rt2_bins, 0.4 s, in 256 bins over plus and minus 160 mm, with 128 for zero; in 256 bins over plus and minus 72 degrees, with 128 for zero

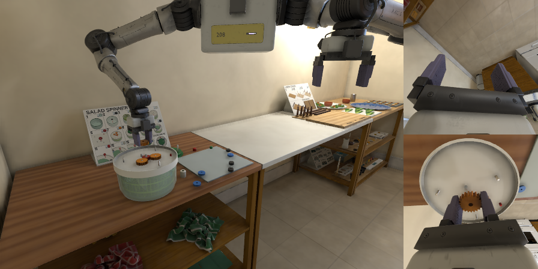R 294 -356 196, 0 0 -100, -79 61 0, 39. L 445 270 445, 0 0 -100, 0 100 0, 94. Base. Camera 1057 28 498, -93 -17 -32, -18 98 -1

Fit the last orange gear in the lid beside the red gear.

0 133 122 129 128 128 131 176 128 128 128 128 128 128 0 128 128 128
